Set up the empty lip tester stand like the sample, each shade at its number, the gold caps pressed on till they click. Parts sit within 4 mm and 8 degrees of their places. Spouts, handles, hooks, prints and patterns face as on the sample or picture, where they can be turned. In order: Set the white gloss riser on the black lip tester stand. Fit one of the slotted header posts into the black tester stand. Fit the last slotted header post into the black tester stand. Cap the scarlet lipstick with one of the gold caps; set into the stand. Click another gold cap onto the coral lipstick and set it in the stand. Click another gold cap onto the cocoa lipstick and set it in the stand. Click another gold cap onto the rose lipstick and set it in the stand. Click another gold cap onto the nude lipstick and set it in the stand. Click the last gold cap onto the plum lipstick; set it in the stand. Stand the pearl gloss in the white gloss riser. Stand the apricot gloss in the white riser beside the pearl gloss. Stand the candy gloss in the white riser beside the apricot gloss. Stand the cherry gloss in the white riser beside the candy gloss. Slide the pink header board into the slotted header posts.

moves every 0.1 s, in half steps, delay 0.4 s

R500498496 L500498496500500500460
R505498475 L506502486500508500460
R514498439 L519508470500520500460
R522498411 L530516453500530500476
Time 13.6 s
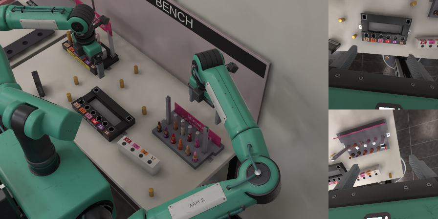C552 R525790479499600500563501422110e551747390 L429792530499600500562501422110e339750546

R526498400 L536526446500534500500
R525500398 L534532447500536500500
R524500401e510508403 L533536450500536500500e552472510
R524498401 L533538450501536497500e555472508
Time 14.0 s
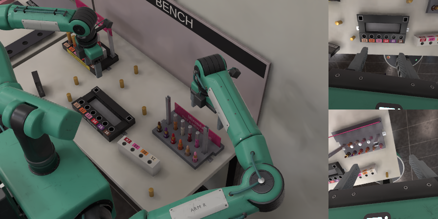C552 R527790469500600500563501422110e554748379 L432794525499600500552500414061e344747547

R523496399 L534538447501536497500
R523500399 L534538447500536500500
R526500400 L534540447500536500500
R524500405 L535540449499536498500
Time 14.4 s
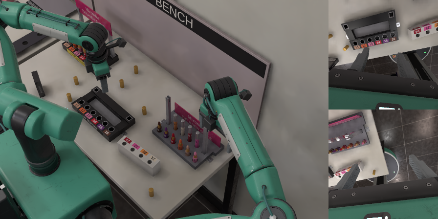C552 R533790448500600501563501422110e556750358 L440802515499600500527501404061e355742549

R520498410 L533540450499538498500e578490503
R516498425 L532542448498536501500e584490503
R512498445 L532542448500536500500e586496502
R508498467 L533542450499536498500e586502497
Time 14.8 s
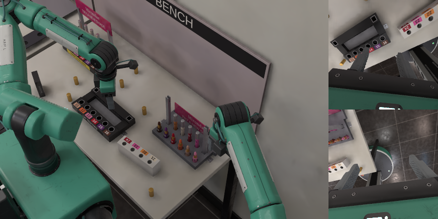C552 R539790427500600501563501422110e554755336 L448810504499600501500501400061e370739551

R502498486 L531542451499536498500
L531544451500536500500
L533544450500536500500
L533546450499536498500
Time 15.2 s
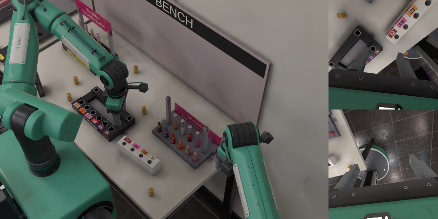C552 R542790414500600501563501422110e551758324 L455820493499600500473500404061e389737551

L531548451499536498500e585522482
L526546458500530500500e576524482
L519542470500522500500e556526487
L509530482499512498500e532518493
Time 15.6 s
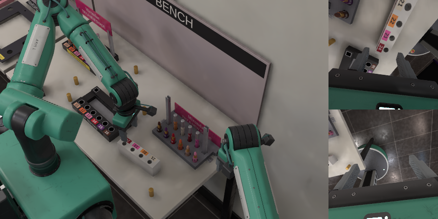C552 R542790414500600500563501422110e551758323 L462830483499600500448500415061e408741549

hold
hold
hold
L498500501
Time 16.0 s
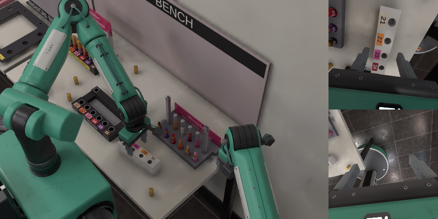C552 R542790414500600500563501422110e551758323 L467838476499600500434499425061e421745546

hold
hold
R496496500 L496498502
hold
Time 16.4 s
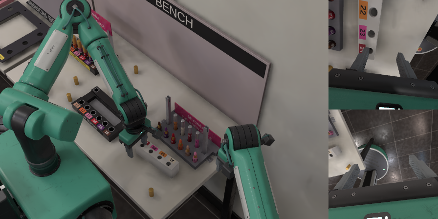C552 R542790414500600500563501422110e551758323 L467839476499600500434500425061e421745546

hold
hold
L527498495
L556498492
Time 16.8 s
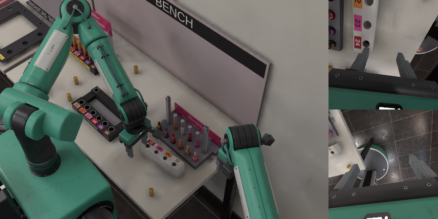C552 R542790414500600500563501422110e551758323 L467839476499600500434500425061e421745546

L575500489
L577498488
L565498492
L547498495e529504483
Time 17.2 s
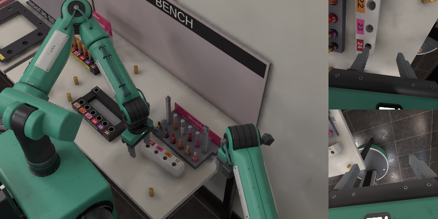C552 R542790414500600500563500422110e551758323 L473839475499600500434500425061e425746544

L525498496e517500489
Le508500494
hold
R496498502
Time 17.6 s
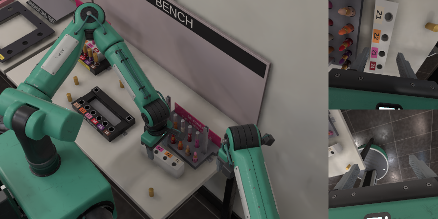C552 R542790414500600500563501422110e551758323 L487839473499600500434499425061e434747539

hold
hold
hold
L496496500
hold
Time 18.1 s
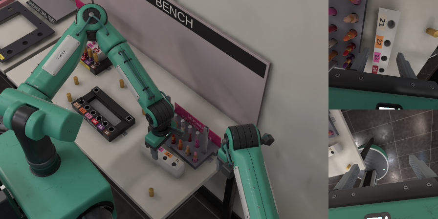C552 R542790414500600500563501422110e551758324 L488839473499600500434500425061e435747539

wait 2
L498524501
L498548501
L496552502
L496542502
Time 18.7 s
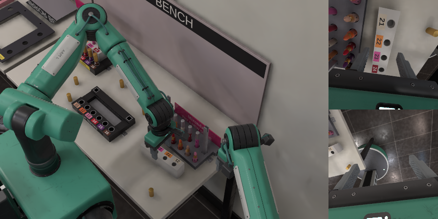C552 R542790414500600500563501422110e551758324 L488838473499600500434500425061e434747539

L498524501
hold
hold
hold
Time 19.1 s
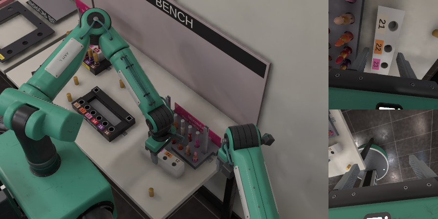C552 R542790414500600500563501422110e551758324 L488848473499600500434499425061e437753539

L497498499500500500460
L498498501500500500460
L498498501500500500460
L496498500500500500460
hold
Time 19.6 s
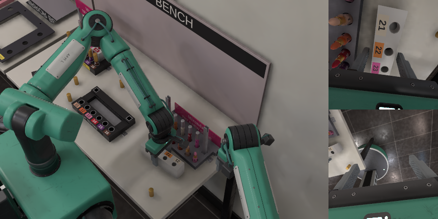C552 R542790414500600500563501422110e551758324 L488850473499600500434500425061e437754539

hold
L495488503500496500500
L488472504500490500500e487480504
L481464507500482500500e480472505
L472468512499470498500
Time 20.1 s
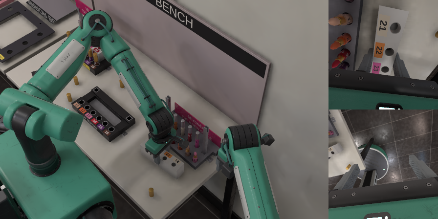C552 R542790414500600500563501422110e551758324 L488849473499600500434499425041e437754539

L466480517499464498500
L464486518500462500500
L467488519501462502500
L467488519500462500500
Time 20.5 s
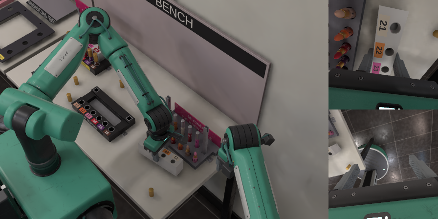C552 R542790414500600500563501422110e551758324 L485845474499600500442499418041e433749540

L467490519500462500500e467490514
L468490521500462500500e468490512
L471490522500462500500e466494513
L471490523500462500500e464496513
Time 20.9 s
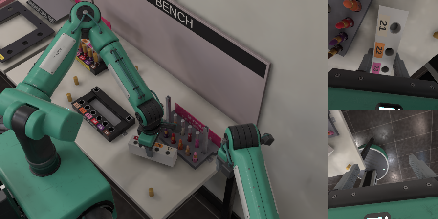C552 R542790414500600500563501422110e551758324 L479843478499600500468500405041e426748544

L471490523500462500500e462498514
L471492523500462500500e461498515
L471492523500462500500e462496513
L472492525500462500500e462496510
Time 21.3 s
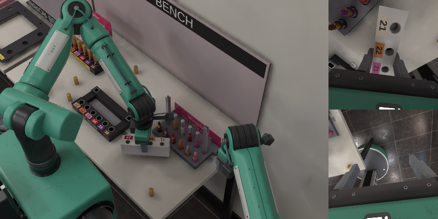C552 R542790414500600500563501422110e551758323 L472842483499600500497500400041e418746547

L474492524500462500500e461498511
L474492524500462500500e461500511
L473490527500462500500e458500510
L474490529500462500500e461500506
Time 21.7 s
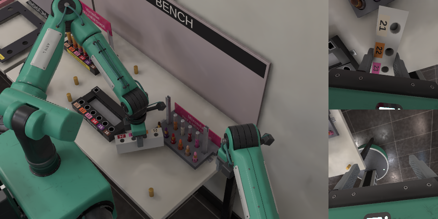C552 R542790414500600500563501422110e551758324 L467841488500600500525500403041e410745550

L475492526500462500500e461500506
L475492526500462500500
L475492526500462500500
L476492528502462499500
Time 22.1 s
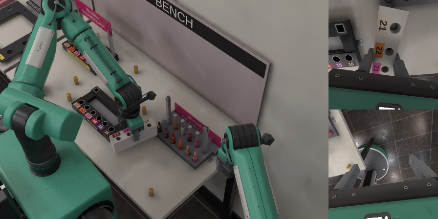C552 R542790414500600500563501422110e551758324 L461840494500600500552500414041e400745552

L478492527502462499500e457516508
L478492527500462500500e452528511
L476494528500462500500e453526508
L476494528500462500500
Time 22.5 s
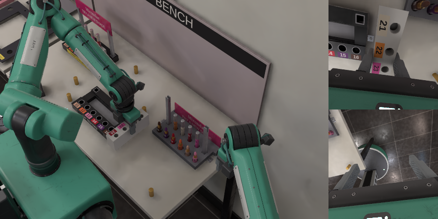C552 R542790414500600500563501422110e551758324 L456839499500600500574500433041e391746554

L478492527500462500500
L478492527500462500500
L476492528500462500500
L476492528500462500500e453522501
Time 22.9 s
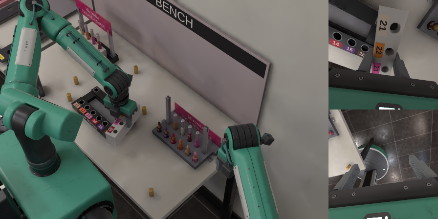C552 R542790414500600500563501422110e551758324 L452838506500600500590500457041e380751556

L478492527500462500500e458532501
L478494527500462500500e459522498
L478496527500462500500
L478494527500462500500
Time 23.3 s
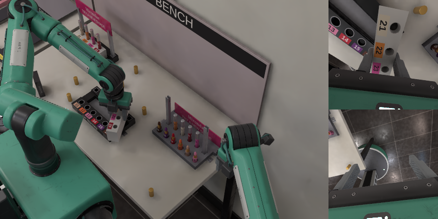C552 R542790414500600500563501422110e551758324 L448838511500600500598500481041e373752556

L476492528500462500500
L475494526501462502500
L475496526501462502500
L477496525500462500500
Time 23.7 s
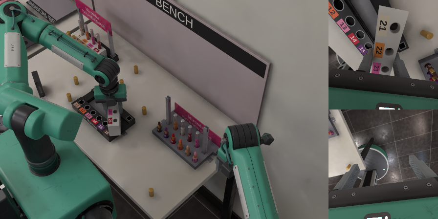C552 R542790414500600500563500422110e551758324 L443837518500600500599500513041e361758555

L477496525500462500500
L475496526500462500500
L478504522500466500500
L481512516500472500500
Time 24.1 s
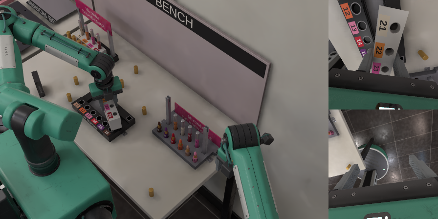C552 R542790414500600500563500422110e551758324 L438837524499600500591501541041e352761553

L487514509500482500500
hold
L499496498502498499500
hold
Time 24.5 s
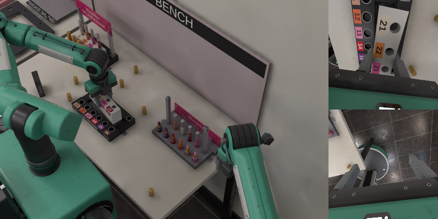C552 R542790414500600500563500422110e551758324 L433839529499600499577501563041e345764551

hold
L499500498
L500504500
L500510500
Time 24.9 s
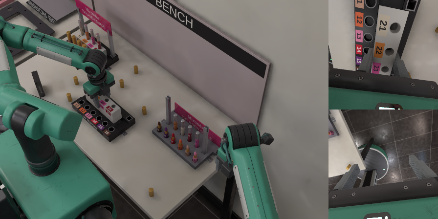C552 R542790414500600500563500422110e551758324 L432840530500600500573501568041e344765551

L499512498
L498514496
L499512498
L499514498
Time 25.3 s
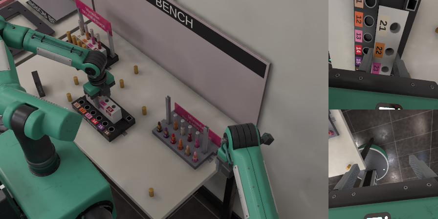C552 R542790414500600500563500422110e551758324 L432842530500600500573500568041e345765551

L499512498
L499506498
hold
hold
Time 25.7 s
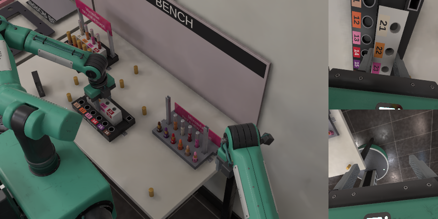C552 R542790414500600500563500422110e551758324 L432846530500600500573500568041e346766552

L499498498500500500511
hold
hold
hold
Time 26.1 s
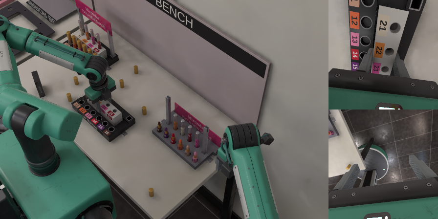C552 R542790414500600500563500422110e551758324 L432847530500600500573500568041e346767552

L499488498
L499468498
L503446496500502500500
L509430496500508500500
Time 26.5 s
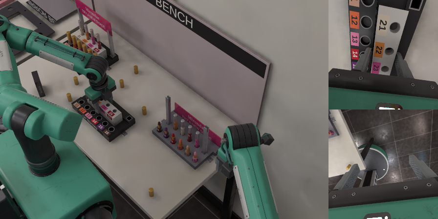C552 R542790414500600500563500422110e551758324 L432847530499600500573500568052e346767552

L523432493500518500500
L538444487500528500500
L548458485500534500500
L551466486500538500500
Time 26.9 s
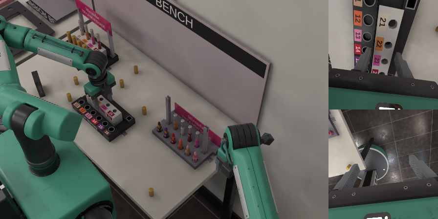C552 R542790414500600500563500422110e551758324 L433837530500600500575500566052e345765552

L551470486500538500500
L548470485500536500500
L548472485500536500500e559472506
L551474486499536498500e560472503
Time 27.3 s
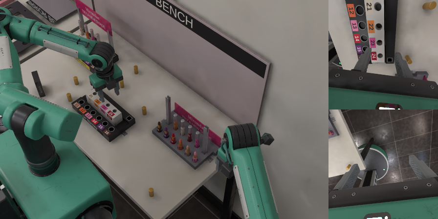C552 R542790414500600500563500422110e551758324 L443828527499600500589501546052e356759554

L551474486499536498500
L548476485500538500500
L548476485500538500500
L551476486499536498500
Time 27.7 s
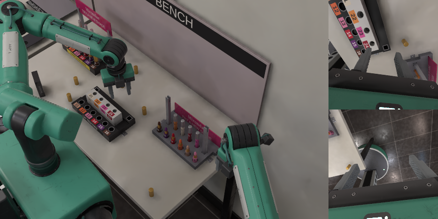C552 R542790414500600500563500422110e551758324 L454822525499600500598501521052e368753556

L549478487499536498500
L549478487502536499500
L548478485502536499500e556482492
L548478485500538500500
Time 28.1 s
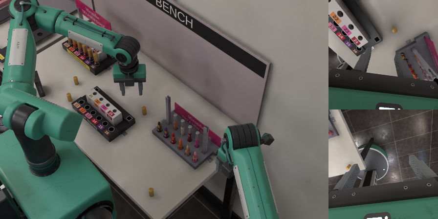C552 R542790414500600500563500422110e551758324 L465817522499600499600501493052e380750556

L549480487500538500500
L549482487499536498500
L549482487499536498500
L547484487500536500500
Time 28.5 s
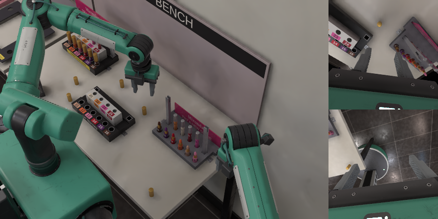C552 R542790414500600500563500422110e551758324 L476813519499600500594501466052e391747554

L546492486502536499500
L546500486502536499500e554502487
L536520491500528500500e542508490
L518548495499514498500e526522498
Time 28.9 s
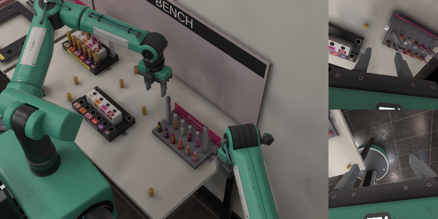C552 R542790414500600500563500422110e551758324 L487809516499600499581501441052e402746552

L502562499e513530504
L496554500
L496536500
L497516499
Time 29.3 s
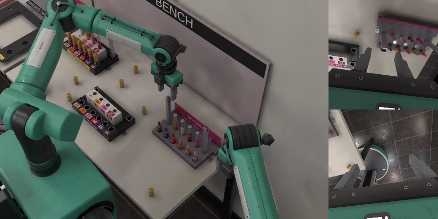C552 R542790414500600500563501422110e551758324 L495814514499600500568501427052e411748550

hold
hold
hold
L496498502500500500460
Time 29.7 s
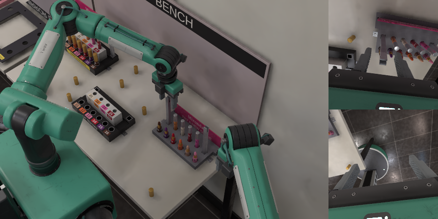C552 R542790414500600500563501422110e551757323 L495823514499600500568500427052e411752551

L496498502500500500460
L496498502500500500460
L498494501500500500472
L497474499
L494452501
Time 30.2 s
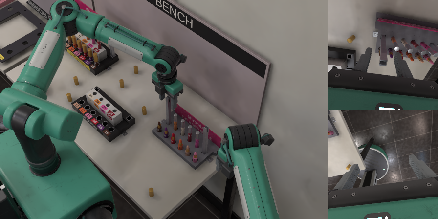C552 R542790414500600500563501422110e551758323 L495823514499600500568500427028e411752551

L477450512
L454458523
L429466538e427490514
L414472548e409492514
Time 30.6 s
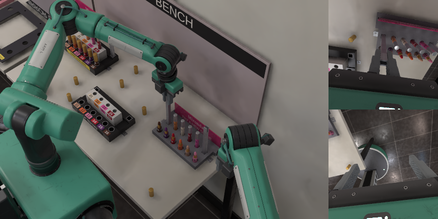C552 R542790414500600500563501422110e551757324 L494818515499600500568500427013e410750551

L407476551
L405480552
L405482552
L407482551
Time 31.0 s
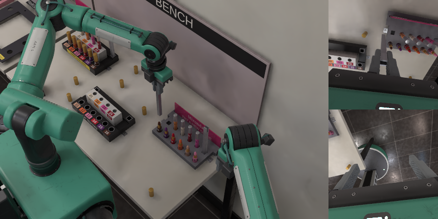C552 R542790414500600500563501422110e551758323 L481811522500600500568500427013e395748554

L407482551e401518494
L405482552e402522489
L405482552e402526484
L405486552
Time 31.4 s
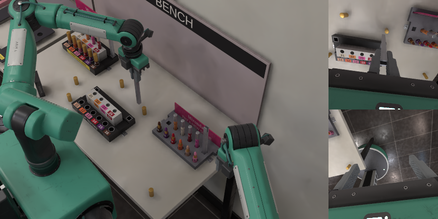C552 R542790414500600500563501422110e551758324 L461807533500600499568500427013e371752556

L407488551
L409490550
L418494546
L433504536
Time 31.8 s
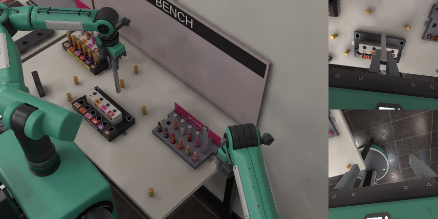C552 R542790414500600500563501422110e551758324 L441804544500600499568500427013e349758552

L460526522
L484548508
L496554500
L499546498
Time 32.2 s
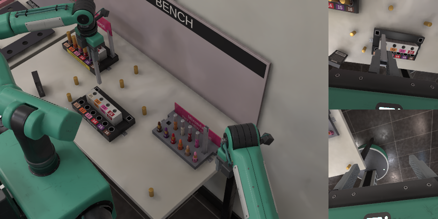C552 R541790414500600500563500422110e551758324 L424803554500600499568500427013e334766546

L499524498
hold
hold
hold
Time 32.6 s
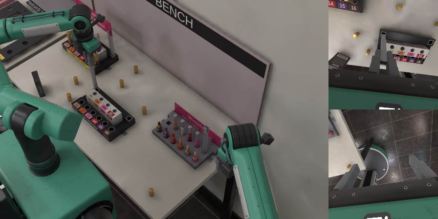C552 R542790414500600500563500422110e551758324 L422814555499600499568500427013e331769545

hold
hold
L502498495
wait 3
L499500498
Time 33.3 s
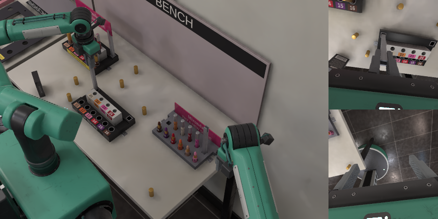C552 R542790414500600500563500422110e551758324 L422815555499600499568500427013e331769545

L497506499502500499500
L497512499
L498516496
L498518496
L499520498
